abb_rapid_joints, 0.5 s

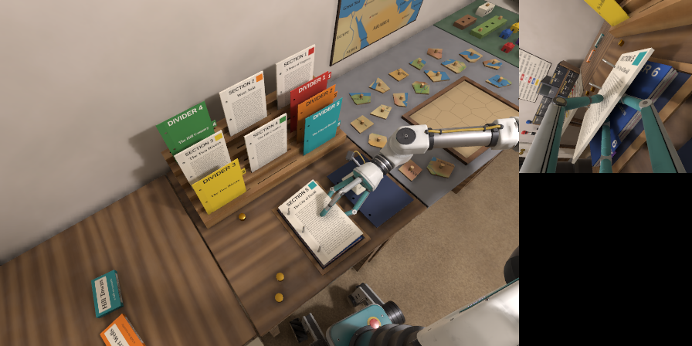R joints 56 57 -79 115 134 -41 96, 400 18 809, -17 93 -33, 8 -33 -94, 5, tips 0 -11 199, 6 5 199, -5 5 200. Torso joints 303. Base. Camera 125 276 1607, 52 -15 -84, -41 -91 -9
MoveAbsJ [55.8,57.3,-78.7,115.4,133.9,-41.1,95.7], vmax, fine, tool0;
g_MoveTo 5.2;
Set_thumb [0.0,-11.4,198.7];
Set_index [6.2,5.3,199.5];
Set_middle [-5.5,4.9,199.5];
Set_torso [302.7];
Set_base [0.0,0.0,0.0];

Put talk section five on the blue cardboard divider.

g_MoveTo 9.3;
Set_thumb [0.0,-11.9,198.7];
Set_index [9.2,6.3,199.0];
Set_middle [-8.3,6.0,199.6];
Set_base [0.1,0.0,0.0];
